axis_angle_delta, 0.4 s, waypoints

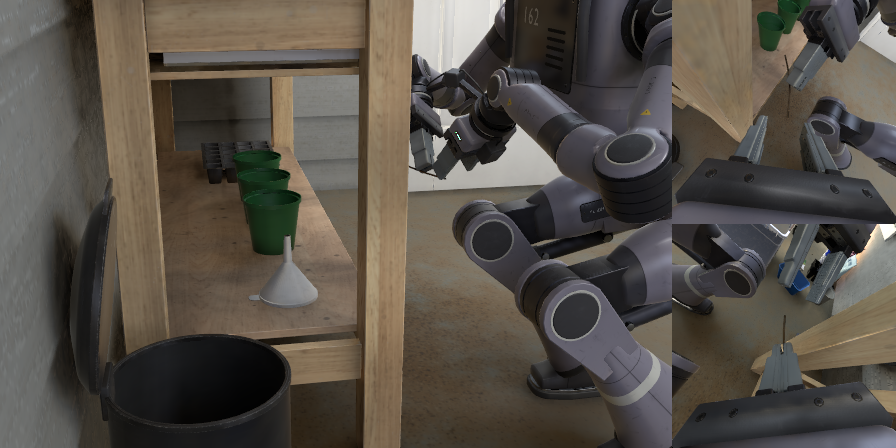R 312 -82 281, 7 76 -64, 70 42 58, 3. L 292 21 304, 16 -70 -70, -93 -34 12, 47. Camera 716 1249 641, -17 -93 -32, -98 18 0

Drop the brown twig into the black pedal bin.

right position: 0.0 0.0 0.0; gripper: 0.0
left position: 0.8 -5.6 -3.9; rotation: -0.56 -0.69 -0.45 2.2
